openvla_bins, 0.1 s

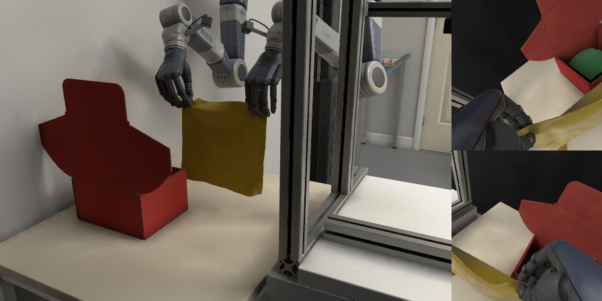R -97 -126 1173, 34 90 27, -41 40 -82, 0, tips 16 42 123, 21 56 125, 5 56 125, -13 52 122, -28 53 109. L 76 -96 1078, 1 89 45, 56 -38 74, 0, tips 15 -43 123, 21 -55 126, 4 -55 124, -13 -50 122, -28 -51 109. Base. Camera 549, -3 -94 -34

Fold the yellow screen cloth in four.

128 128 128 126 134 119 0 128 128 128 128 128 128 128 128 128 128 128 128 128 128 128 128 128 128 130 128 127 1 128 128 128 128 128 128 128 128 128 128 128 128 128 128 128 128 128 128
